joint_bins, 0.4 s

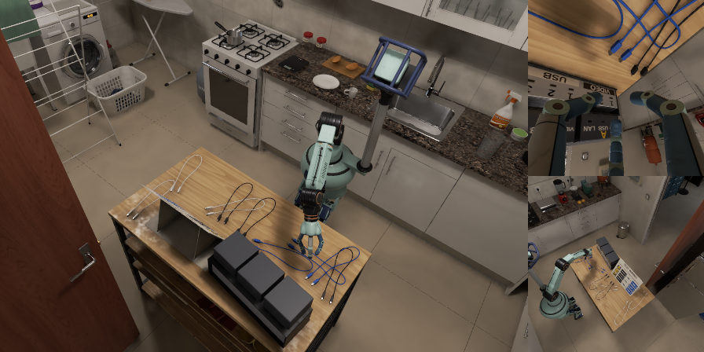R joints -21 34 84 26 25 -90, 627 305 175, 42 40 -81, -9 91 40, 46, tips 0 -31 147, 27 16 147, -26 15 147. Torso joints 291. Base. Camera 1502 632 1574, -57 -40 -72, -62 78 6

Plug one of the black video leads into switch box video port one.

126 126 142 159 106 154 82 128 128 128 128 128 128 128 128 128 128 128 128 128
